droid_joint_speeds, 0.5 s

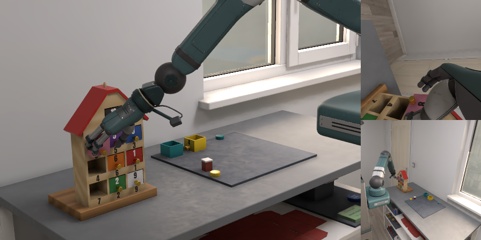R joints -55 49 90 -11 -52, 477 568 196, 61 5 -79, -7 100 2, 57, tips 15 10 125, 21 83 125, 4 83 126. Torso joints 789. Base. Camera -755 1270 638, 77 -58 -26, -61 -79 -3

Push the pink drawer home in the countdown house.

[0.05, -0.06, 0.11, -0.05, 0.44, 0.40, 0.000, 0.000, 0.000, 0.000, 0.000, 0.000, 0.000, 0.000, 0.000, 0.000, 0.000, 0.000, 0.000]
